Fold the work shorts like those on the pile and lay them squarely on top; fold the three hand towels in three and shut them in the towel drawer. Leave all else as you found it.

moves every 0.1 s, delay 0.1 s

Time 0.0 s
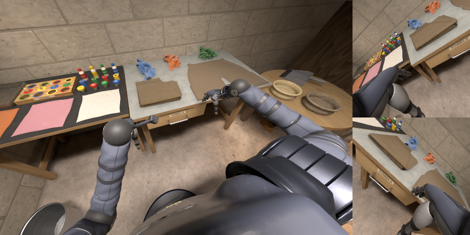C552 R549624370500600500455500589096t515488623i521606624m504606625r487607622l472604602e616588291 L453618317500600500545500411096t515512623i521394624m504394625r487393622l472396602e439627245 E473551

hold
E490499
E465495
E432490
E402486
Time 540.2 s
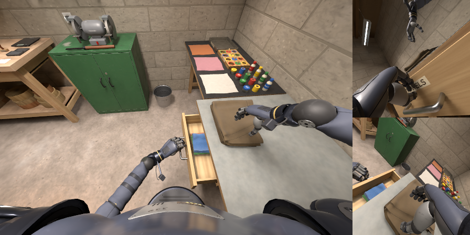C553 R574607320499600500466500594070t515504624i521589626m504589625r488590622l473588610e639552240 L513667322568558545452582469007t515464625i521442626m504443625r487443622l472440609e432634231 E500553

L526498503
L524498503i500487503e520502504
L522498503i501485502e519502504
L520498502i501486501
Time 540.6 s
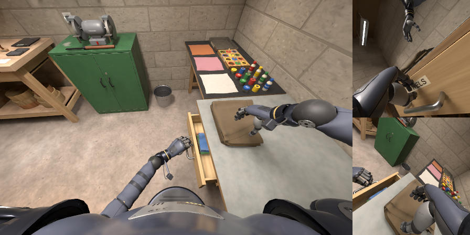C553 R574607320499600500466500594070t515504624i521589626m504589625r488590622l473588610e639552240 L521667323568558545452582469008t515464625i521440628m504443625r487443622l472440609e437634232 E500553

L519498502i501486501
L517498502i501487500
L516499502i501487500
L514499502i501486499
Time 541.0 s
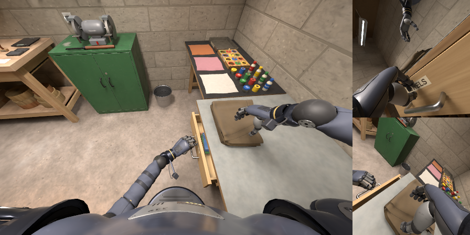C553 R574607320499600500466500594070t515504624i521589626m504589625r488590622l473588610e639552240 L528667324568558545452582469008t515464625i521439628m504443625r487443622l472440609e443635234 E500553

L512499502i501486498
L508499501
L506499500i501491499
Li501493500
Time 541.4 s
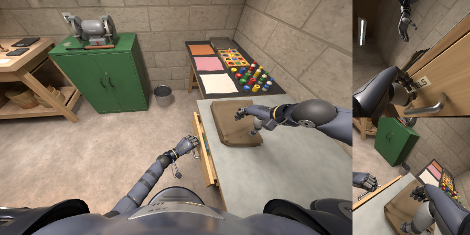C553 R574607320499600500466500594070t515504624i521589626m504589625r488590622l473588610e639552240 L531667324568558545452582469009t515464625i521437624m504443625r487443622l472440609e445635235 E500553

Li502494502
Li502495503
L505499500i501496503
L508500500i501496503
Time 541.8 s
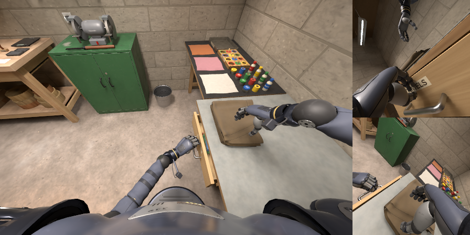C553 R574607320499600500466500594070t515504624i521589626m504589625r488590622l473588610e639552240 L531666324568557545452582469008t515464625i521439624m504443625r487443622l472440609e445635235 E500553

L509501499i501496503
L509501499i501496503
L509501500
L509501500i501496502
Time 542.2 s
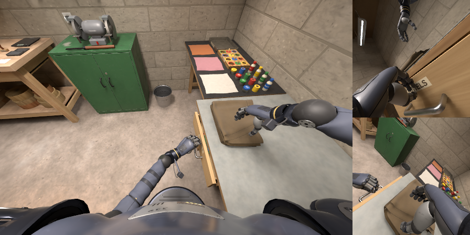C553 R574607320499600500466500594070t515504624i521589626m504589625r488590622l473588610e639552240 L534666325569557545452582469007t515464625i521442626m504443625r487443622l472440609e447635236 E500553

L509502500
L509502500i501496502
R501500500 L509501500i501495501
L509501500
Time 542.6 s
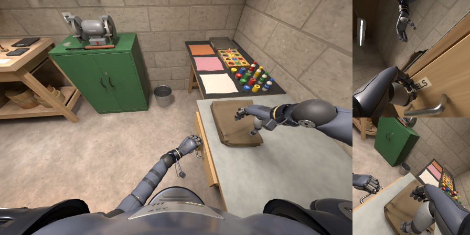C553 R574607320499600500466500594070t515504624i521589626m504589625r488590622l473588610e639552240 L536666325569557545452582469006t515464625i521443626m504443625r487443622l472440609e448635236 E500553

L509502500e502500505
L509502499e500500506
L509501499
L509501499i500493502
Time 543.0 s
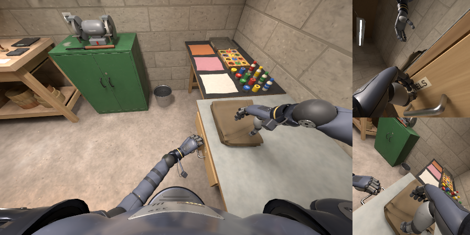C553 R574607320499600500466500594070t515504624i521589626m504589625r488590622l473588610e639551240 L538666325569557545452582469006t515464625i521444625m504443625r487443622l472440609e448635238 E500553

L510501499
L510501500e503500505
L509501500i501492503e501500506
L508501500e502500505
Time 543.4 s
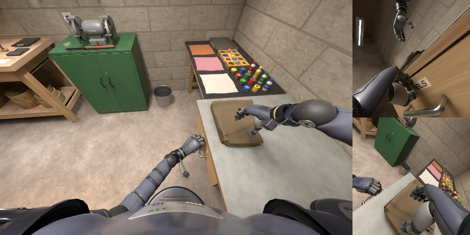C553 R574607320499600500466500594070t515504624i521589626m504589625r488590622l473588610e639551240 L541666325569557545452582469006t515464625i521444625m504443625r487443622l472440609e449635239 E500553

L509501500e503499505
L509501500i501492502e503499505
L499501499e500500498
L499502499i502488503e501501497
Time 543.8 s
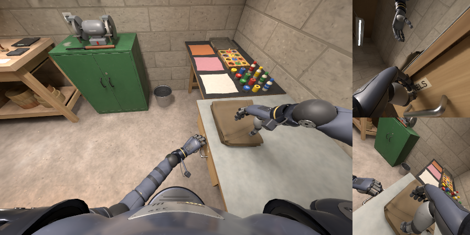C553 R574607320500600500466500594070t515504624i521589626m504589625r488590622l473588610e640551240 L542666326569557545452582469005t515464625i521445625m504443625r487443622l472440609e449634241 E500553

hold
Li501492501
hold
Li501493501
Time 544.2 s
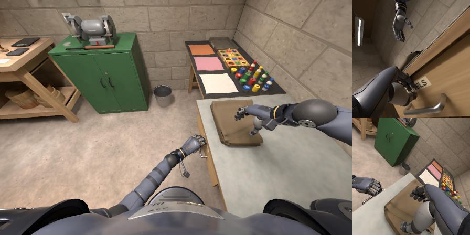C553 R574607320499600500466500594070t515504624i521589626m504589625r488590622l473588610e639551240 L541666325568557545452582469007t515464625i521441626m504443625r487443622l472440609e449635239 E500553

R501500500t500493500i500507500m500507500r500507500l500507498 L501500500t500507500i501486501m500492501r500492500l500493500
R501498500t500486500i500514500m500516501r500515500l499512495 L497499499t500515500i501477500m500487500r500488500l501489500
R501496501t500486499m500516500r500512500l498516493 L493498499t500522500i501468498m500483500r500478500l500480500
R502495501i500506499r500508500 L489498498t500525500i500460496m500474500r500474500l500478500
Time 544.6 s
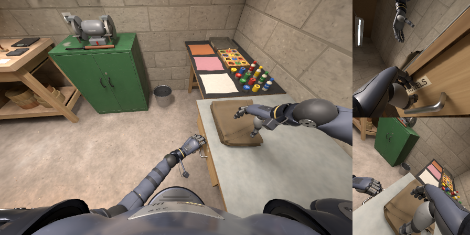C553 R574607320499600500466500594093t515493624i521601625m504601626r488601622l473595607e639551239 L539666325568558545452582469027t515474625i522431625m504433625r487433622l473431609e448635239 E500553

R502494500t500497499i500504499r500504500l499507496 L488496498t500527499i499457492m500471500r500477501l499478497
R503493500 L486495497t500525498i499455487m500477501r500475500l501482494
R503493501 L485492497i500461487m500483500r500482499l501488495
R502493501 L484490496t500509499i501468487l500492496
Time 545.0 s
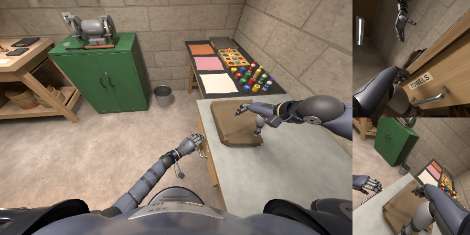C553 R575604320499600500466500594096t515488623i521606624m504607625r488607622l472604602e639550239 L533666324568558545452582468096t515507624i518388620m504401626r487399623l472403606e442635237 E500553

R502494501l501499501 L484497496i502499499m500495499l500496498
R503494501 L483497497i501516510l499497498
R503493501l500501500 L483497497i501519510l500499499
R502493501 L484496496i500514507l500499500
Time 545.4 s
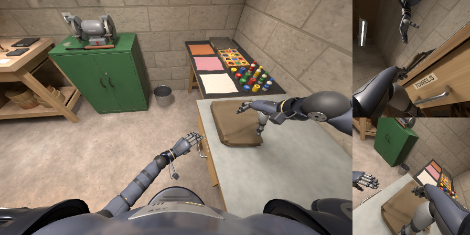C553 R576601321499600500466500594096t515488623i521606624m504607625r488607622l472604603e639549238 L525663322568557545452582469096t515512623i521387621m504394625r487393621l472397602e434634235 E500553

R502493501 L484495496l500501501
R502493501l500501500 L485494497l500501501
R503494501 L485494497l500499500
R503494501 L485494496
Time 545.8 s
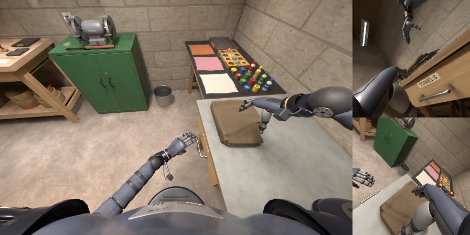C553 R577598321499600500466500594096t515488623i521606624m504607625r488607622l472604602e639549238 L519661321568557545452582469096t515512623i521394624m504394625r487393621l472397603e428633233 E500553

R502493501 L485493495
R502493501 L485492495
R502494501 L485492496
R502494501 L486492496
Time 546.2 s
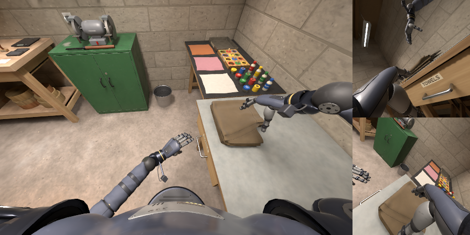C553 R578596322499600500466500594096t515488623i521606624m504607625r488607622l472604602e639549238 L513658319568557545452582469096t515512623i521394624m504394625r487393621l472397603e423632231 E500553

R502494501 L486491496
R502494501 L486490496
R502493501 L486490496
R502493501 L486490495
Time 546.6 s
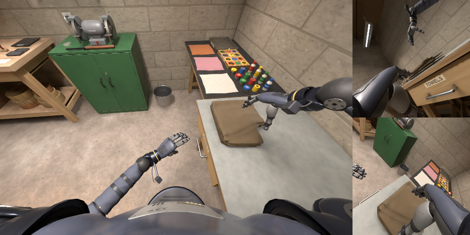C553 R579593322499600500466500594096t515488623i521606624m504607625r488607622l472604602e639548237 L507654317568557545452582469096t515512623i521394624m504394625r487393621l472397603e416630229 E500553

R502494501 L486489495
R502494501 L487488495e490494491
R502494501 L487488495e490494491
R502494501 L487488494e487493493
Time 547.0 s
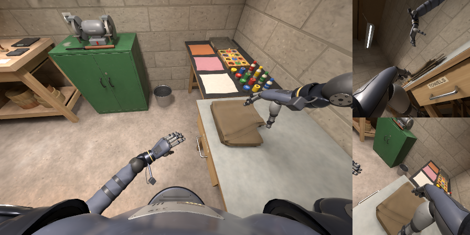C553 R580591323499600500466500594096t515488623i521606624m504607625r488607622l472604602e639548237 L501650315568557545452582469096t515512623i521394624m504394625r487393621l472397603e410627227 E500553

R502494501 L487488495e485493495
R502495501 L489488496e487493496
R502496501 L491490496e489493496
R501496501 L492492497e491494497
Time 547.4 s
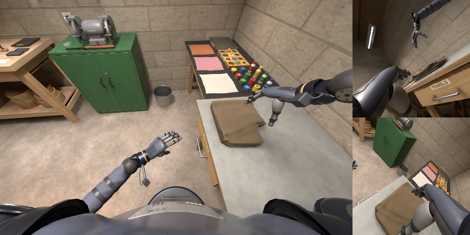C553 R581588323499600500466500594096t515488623i521606624m504607625r488607622l472604602e639548237 L496644313568557545452582469096t515512623i521394624m504394625r487393621l472397603e405624224 E500553

R501497500 L495494498e495496497
Le498498499
hold
hold
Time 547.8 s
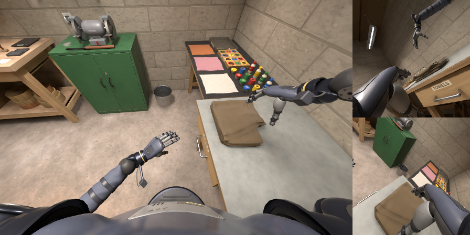C553 R581587323499600500466500594096t515488623i521606624m504607625r488607622l472604602e639548237 L494643312569557545452582469096t515512623i521394624m504394625r487393621l472397603e402622223 E500553

hold
hold
hold
hold
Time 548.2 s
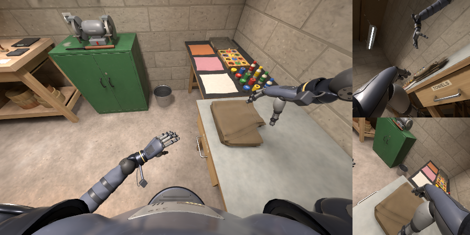C553 R581588323499600500466500594096t515488623i521606624m504607625r488607622l472604602e639548237 L494643312569557545452582469096t515512623i521394624m504394625r487393621l472397603e402622223 E500553

hold
hold
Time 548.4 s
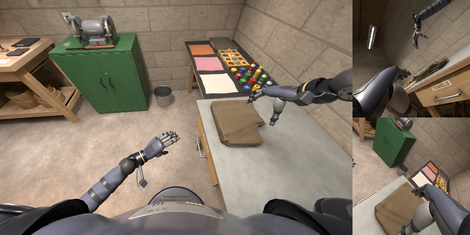C553 R581588323499600500466500594096t515488623i521606624m504607625r488607622l472604602e639548237 L494643312569557545452582469096t515512623i521394624m504394625r487393621l472397603e402622223 E500553

hold
hold
hold
hold
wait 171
done
